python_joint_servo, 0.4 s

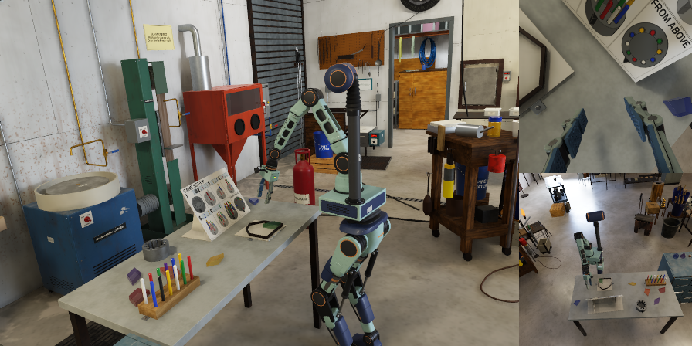R joints -2 25 14 124 -26 14 -39, 501 122 113, 32 8 -94, 93 -23 29, 64. Torso joints 390. Base. Camera -915 1631 850, 66 -70 -28, -74 -67 -8
arm.servo_j([-0.035, 0.441, 0.252, 2.159, -0.460, 0.240, -0.677])
arm.gripper.move(0.064)
torso.move(0.390)
base.move(0.000, 0.000, 0.000)

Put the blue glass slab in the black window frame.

arm.servo_j([0.210, 0.627, 0.414, 1.900, -0.733, 0.377, -1.300])
